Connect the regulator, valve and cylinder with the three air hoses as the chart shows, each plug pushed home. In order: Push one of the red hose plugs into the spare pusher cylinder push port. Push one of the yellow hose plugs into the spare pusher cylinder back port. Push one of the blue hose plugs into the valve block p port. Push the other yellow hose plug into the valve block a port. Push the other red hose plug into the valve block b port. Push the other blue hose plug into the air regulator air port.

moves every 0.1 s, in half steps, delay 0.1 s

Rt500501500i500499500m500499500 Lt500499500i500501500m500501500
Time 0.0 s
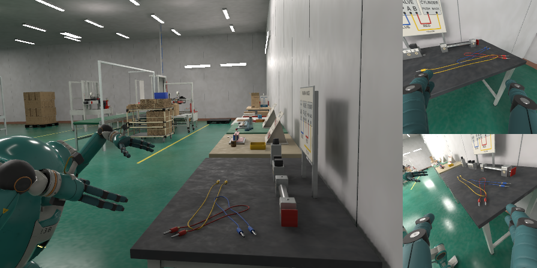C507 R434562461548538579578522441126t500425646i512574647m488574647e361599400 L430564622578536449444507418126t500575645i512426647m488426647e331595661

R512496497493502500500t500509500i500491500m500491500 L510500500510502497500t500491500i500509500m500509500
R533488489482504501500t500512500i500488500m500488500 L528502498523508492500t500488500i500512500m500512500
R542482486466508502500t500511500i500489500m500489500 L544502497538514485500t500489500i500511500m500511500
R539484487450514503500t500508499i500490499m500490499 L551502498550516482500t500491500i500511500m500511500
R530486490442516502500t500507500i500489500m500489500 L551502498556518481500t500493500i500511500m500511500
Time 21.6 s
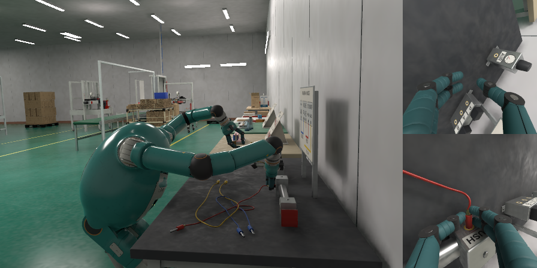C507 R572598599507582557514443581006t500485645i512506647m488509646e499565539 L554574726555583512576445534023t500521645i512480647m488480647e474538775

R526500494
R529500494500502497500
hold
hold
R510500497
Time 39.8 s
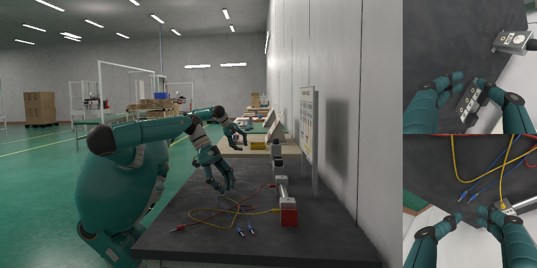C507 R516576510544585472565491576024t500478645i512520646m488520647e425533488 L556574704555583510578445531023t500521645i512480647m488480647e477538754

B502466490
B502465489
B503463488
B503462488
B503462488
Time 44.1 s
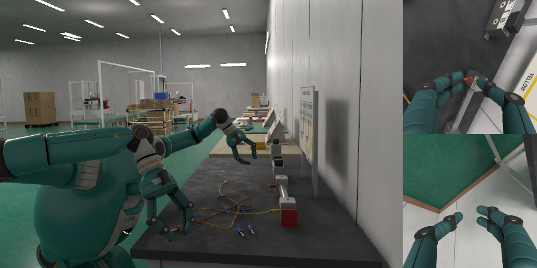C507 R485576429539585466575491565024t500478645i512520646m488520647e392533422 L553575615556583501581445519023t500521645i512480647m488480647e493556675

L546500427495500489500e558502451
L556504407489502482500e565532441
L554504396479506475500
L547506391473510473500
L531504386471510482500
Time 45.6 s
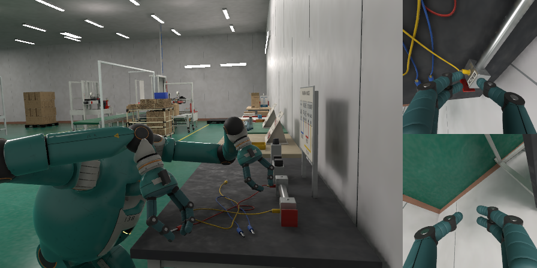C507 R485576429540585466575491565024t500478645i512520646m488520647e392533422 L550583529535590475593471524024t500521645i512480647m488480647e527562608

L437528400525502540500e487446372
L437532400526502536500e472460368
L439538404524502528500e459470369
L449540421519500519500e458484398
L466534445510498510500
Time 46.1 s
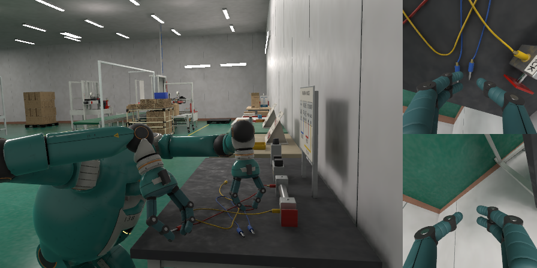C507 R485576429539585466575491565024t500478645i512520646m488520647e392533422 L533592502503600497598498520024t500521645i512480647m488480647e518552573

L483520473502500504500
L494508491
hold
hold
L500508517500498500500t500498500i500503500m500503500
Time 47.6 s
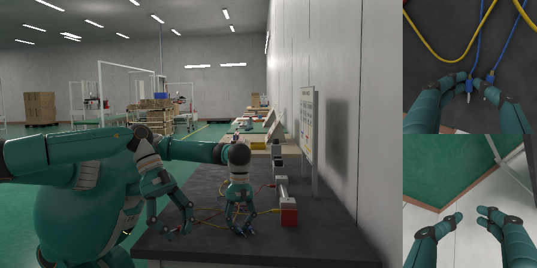C507 R485576429540585466575491565024t500478645i512520646m488520647e392533422 L529608505501600500597500523010t500514645i512488647m488485647e521561579

Li500505500
Li500502500
Lt500492497i500505498m500506498
Lt500484493i500510495m500512495
Lt500479490i500514493m500516494
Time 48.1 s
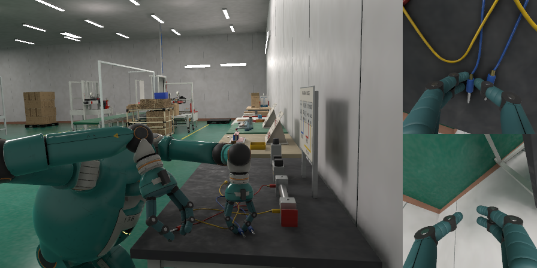C507 R485576429540585466575491565024t500478645i512520646m488520647e392533422 L529608505500600500597500523008t500514645i512491646m488486646e521562579

Li500514493
L500502500
L500494500i500514493
L502480501
L502458504
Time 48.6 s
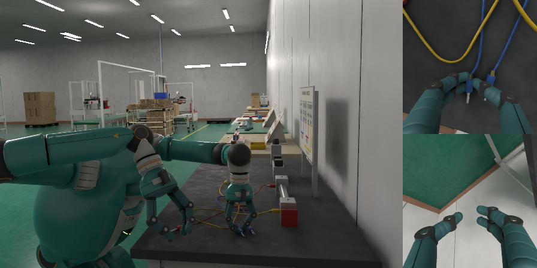C507 R485576429540585466575491565024t500478645i512520646m488520647e392533422 L529608505500600500597500523005t500512644i512492646m488487646e521561579

L500444507
L502438511e502456507
L503442517e504444518
L502464511
hold
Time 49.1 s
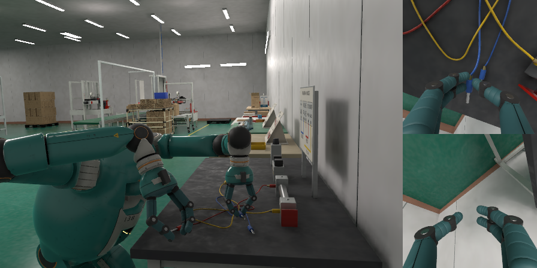C507 R485576429540585466575491565024t500478645i512520646m488520647e392533422 L530592508500600499597500523005t500512644i512492646m488487646e522550581

L500498500
hold
L500500500
hold
L492500501
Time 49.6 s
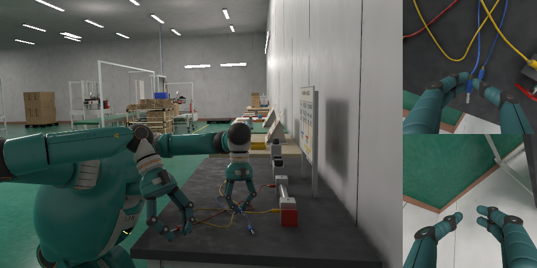C507 R485576429540585466575491565024t500478645i512520646m488520647e392533422 L530592508500600500597500523005t500512644i512492646m488487646e522550581

L476500505
L468500506e503494510
L468500506e502484507
L476498505e501482508
Le501490506
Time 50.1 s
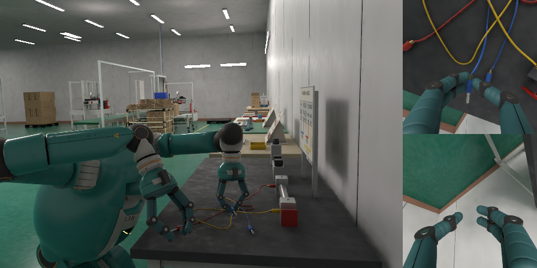C507 R485576429540585466575491565024t500478645i512520646m488520647e392533422 L522592510500600500597500523005t500512644i512492646m488487646e522548583

L498500499
L500502500
hold
hold
hold
B500502501
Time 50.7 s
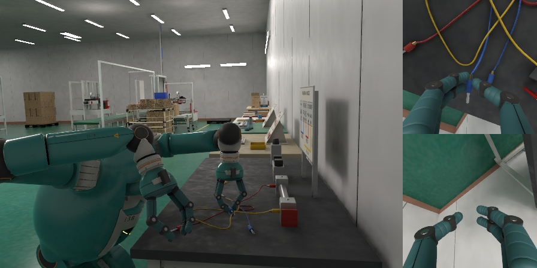C507 R485576429540585466575491565024t500478645i512520646m488520647e392533422 L522592510500600499597500523005t500512644i512492646m488487646e522547583

B500506502
B500510503
B500514505
B500518506
B500522507
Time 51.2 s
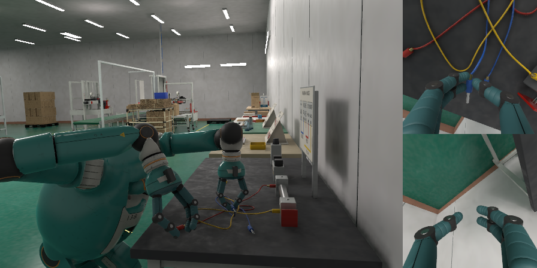C507 R489576436540585467574491566024t500478645i512520646m488520647e396533428 L525592517500600500597500524005t500512644i512492646m488487646e524547591

B500525508
B500527510
B499530511
B499532511
B500535511
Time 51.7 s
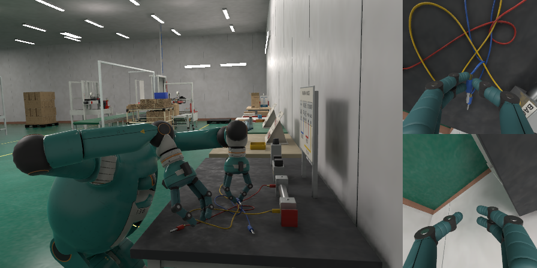C507 R498576454541585468572491569024t500478645i512520646m488520647e406533443 L531592536500600500596500528005t500512644i512492646m488487646e528547610

B500536512
B500536513
B499537513
B499538513
B500537513
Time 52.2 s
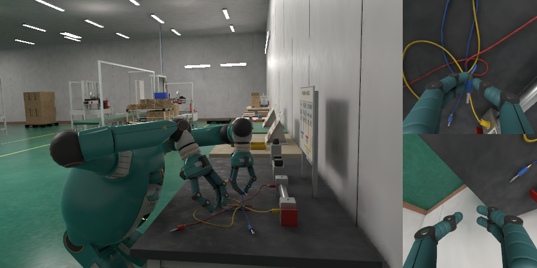C507 R510576478543585470568491572024t500478645i512520646m488520647e418533462 L539592562500600499595500533005t500512644i512492646m488487646e531547636

B500536512
B500535512
B499534511
B499531511
B500529510
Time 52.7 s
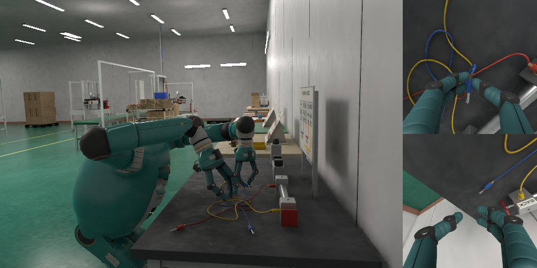C507 R520576502544585472565491575024t500478645i512520646m488520647e429533481 L545592587500600499593500537005t500512644i512492646m488487646e534548659

B500526509
B500523508
B500520507
B500516505
B500512504
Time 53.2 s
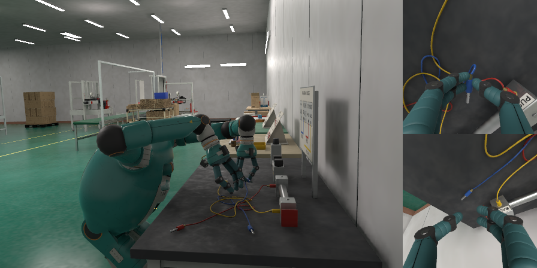C507 R525576516545585473563491577024t500478645i512520646m488520647e435533494 L548592602500600499592500540005t500512644i512492646m488487646e535548675

B500508503
hold
hold
hold
hold
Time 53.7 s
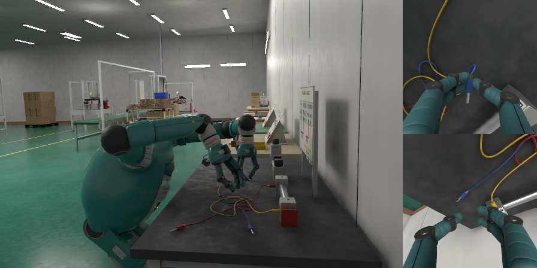C507 R526576518545585474563491577024t500478645i512520646m488520647e436533496 L549592604500600500592500540005t500512644i512492646m488487646e535547677

hold
L503494527495494494500
L504488555486486485500
L503488571476480472500
L499492576468476462500
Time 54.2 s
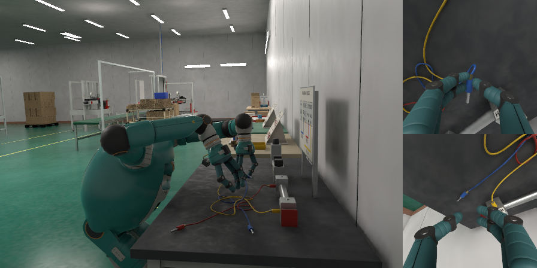C507 R526576518545585474562491578024t500478645i512520646m488520647e436533496 L549590612509599493588496547005t500512644i512492646m488487646e536548686

L496496576465474457500
L496498581466472458500
L496498594471466472500
L498500608479460487500e448492616
L504502617491454506500e445484599
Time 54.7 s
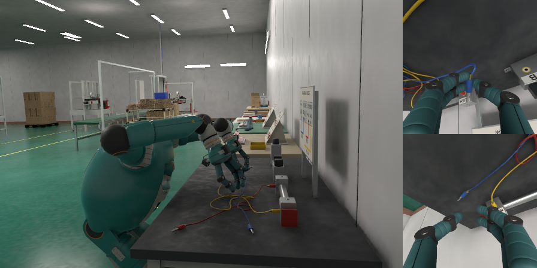C507 R526576519545585474562491578024t500478645i512520646m488520647e436533496 L549589636547584473567486573005t500512644i512492646m488487646e529550722

L508504617497452520500e447484580
L515508615500452524500e444482570
L522510615501454526500
L533512611504458535500
L546518600509462546500
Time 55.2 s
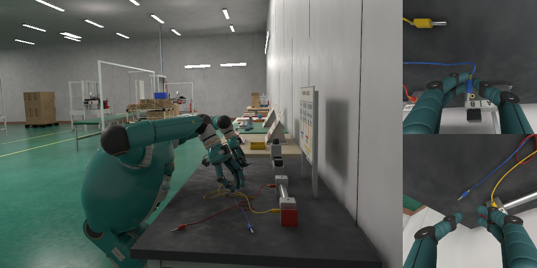C507 R526576519545585474562491578024t500478645i512520646m488520647e436533496 L554591672535593492527498596005t500512644i512492646m488487646e511545747

L557524578509472549500
L564528554506484546500
L565526530504492532500
L553522509503496517500
L530512500
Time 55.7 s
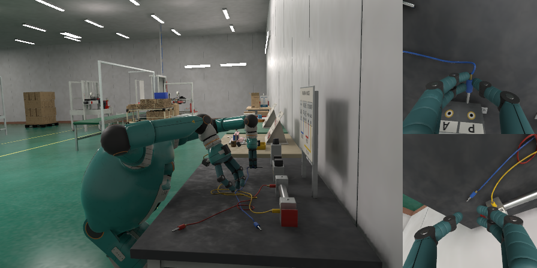C507 R526576519545585474563491577024t500478645i512520646m488520647e436533496 L569598685500600499512501599005t500512644i512492646m488487646e518550740

hold
hold
L500500500
L503500500
L513500502500502500500
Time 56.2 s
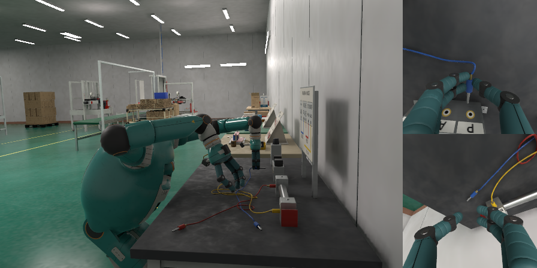C507 R526576519545585474563491578024t500478645i512520646m488520647e436533496 L570599685501600500511500599005t500512644i512492646m488487646e519550739

L524502505
L527502507
L527502507
L523502502
L521500498
